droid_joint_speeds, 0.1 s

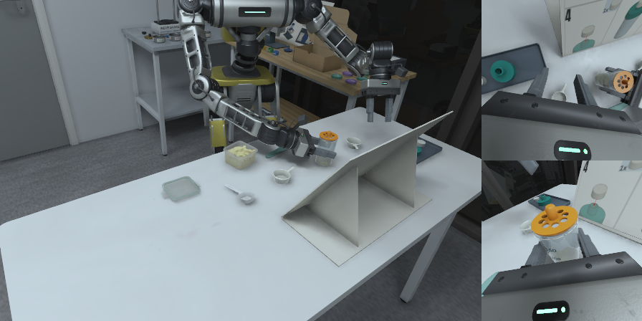R joints 38 -2 -51 52 -74 38 -87, 501 174 51, 18 95 -26, 98 -19 0, 54. L joints 23 47 -12 109 -133 89 18, 492 332 149, 47 -5 -88, -8 -100 1, 50. Torso joints 395. Base. Camera 1346 -330 602, -81 20 -55, 21 98 4

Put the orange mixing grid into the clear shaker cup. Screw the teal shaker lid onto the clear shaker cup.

[0.00, 0.00, 0.00, 0.00, 0.00, 0.00, 0.00, 0.56, 0.16, -0.01, 0.00, -0.38, -0.23, 0.39, 0.68, 0.54, 0.000, 0.000, 0.000, 0.00]
